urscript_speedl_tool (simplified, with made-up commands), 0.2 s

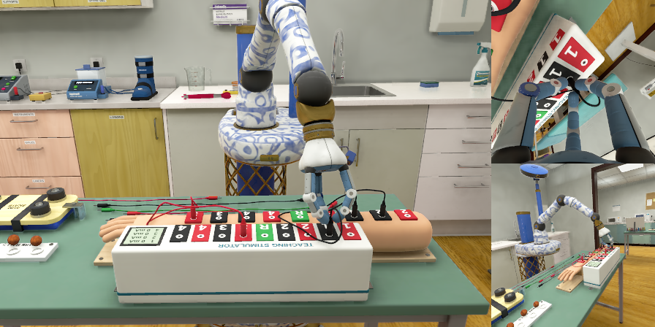R 153 344 643, 9 89 -45, 16 -46 -88, 14, tips 0 -18 146, 11 6 144, -13 8 143. Base. Camera 1297, -1 34 94, 100 2 0

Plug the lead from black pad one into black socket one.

speedl(in_tool([-0.001, 0.020, -0.097, 0.02, 0.00, -0.02]), a=5)
rq_move(227)
set_thumb([0.000, -0.005, 0.001])
set_index([0.006, 0.007, 0.002])
set_middle([-0.005, 0.002, 0.002])
set_base([0.000, 0.000, 0.00])
